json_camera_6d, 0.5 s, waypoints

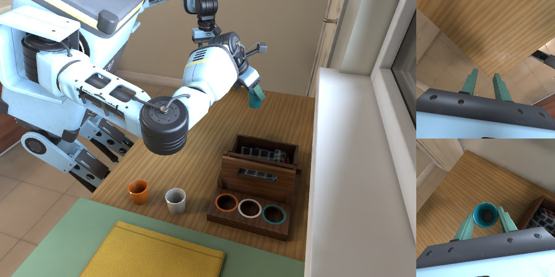R 153 -148 906, 52 47 72, 47 55 -69, 51. L -7 -342 1194, 0 79 61, -96 17 -22, 35. Base. Camera 605, 0 -78 -62
{"right": {"position": [0.153, -0.148, 0.906], "rotation": [0.715, -0.696, -0.064, 0.469, 0.546, -0.694], "gripper": 0.051}, "left": {"position": [-0.007, -0.342, 1.194], "rotation": [0.273, 0.590, -0.760, -0.962, 0.166, -0.216], "gripper": 0.035}, "base": [0.000, 0.000, 0.000]}

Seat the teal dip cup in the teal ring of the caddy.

{"right": {"position": [0.130, -0.069, 0.735], "rotation": [0.718, -0.693, -0.064, 0.468, 0.548, -0.693], "gripper": 0.041}, "left": {"position": [-0.007, -0.342, 1.194], "rotation": [0.273, 0.591, -0.760, -0.962, 0.166, -0.216], "gripper": 0.035}, "base": [0.000, 0.000, 0.000]}
